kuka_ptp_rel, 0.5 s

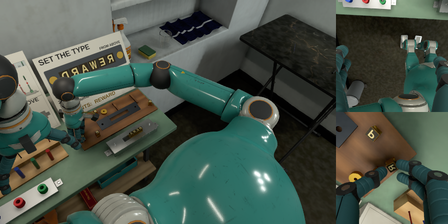R joints 122 12 -74 61 89 -91 -64, 509 152 800, -1 0 -100, -76 66 1, 13, tips 0 -16 145, 12 14 146, -12 15 146. L joints 169 104 -86 126 -42 115 -23, 288 293 1081, 0 0 -100, 0 -100 0, 126, tips 0 75 145, 12 -74 147, -12 -74 147. Torso joints 336. Base. Camera -25 274 1540, 44 -47 -76, -64 -76 10

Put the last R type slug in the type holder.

R: PTP_REL {A1 -0.60, A2 -0.30, A3 -0.26, A4 -0.32, A5 -0.47, A6 0.51, A7 -0.18}
R: GRIP(13.3)
